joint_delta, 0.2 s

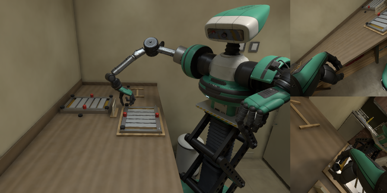R joints -54 119 22 79 125 -92 -168, 349 -482 50, 0 1 -100, -97 24 0, 34, tips 15 22 124, 23 71 126, 6 71 125, -10 40 66, -22 39 60. L joints 70 115 -45 136 115 -62 -2, 327 309 284, -1 0 -100, -88 48 1, 16, tips 15 -31 125, 23 -61 126, 7 -62 126, -10 -40 66, -21 -39 59. Torso joints 300. Base. Camera 844 551 573, -49 -79 -38, -86 52 3

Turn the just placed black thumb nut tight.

R498499501497504500505493t500504500i500495500m500496500r500500500l500500500 L500500500500500500500501t500500500m500500500r500500500l500500499 B500500500
